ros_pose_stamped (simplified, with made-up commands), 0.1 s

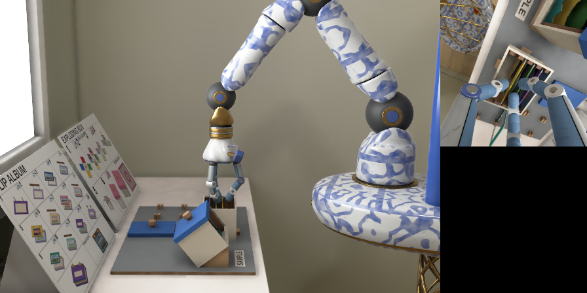R 447 127 110, -3 5 -100, 96 29 -1, 18, tips 0 -17 146, 15 9 146, -15 9 146. Base. Camera -2 1423 528, 32 -92 -21, -94 -33 1
pose: {position: {x: 0.4471, y: 0.1271, z: 0.1095}, orientation: {x: -0.595, y: -0.803, z: -0.011, w: 0.027}}
gripper: {position: 0.0183}
thumb: {thumb_x: 0.0000, thumb_y: -0.0173, thumb_z: 0.1464}
index: {index_x: 0.0148, index_y: 0.0086, index_z: 0.1462}
middle: {middle_x: -0.0146, middle_y: 0.0085, middle_z: 0.1463}
base: {forward: 0.0000, left: 0.0000, turn_left: 0.000}

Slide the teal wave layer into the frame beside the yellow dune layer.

pose: {position: {x: 0.4471, y: 0.1272, z: 0.1207}, orientation: {x: -0.595, y: -0.803, z: -0.011, w: 0.027}}
gripper: {position: 0.0301}
thumb: {thumb_x: 0.0000, thumb_y: -0.0225, thumb_z: 0.1464}
index: {index_x: 0.0201, index_y: 0.0117, index_z: 0.1463}
middle: {middle_x: -0.0202, middle_y: 0.0117, middle_z: 0.1464}
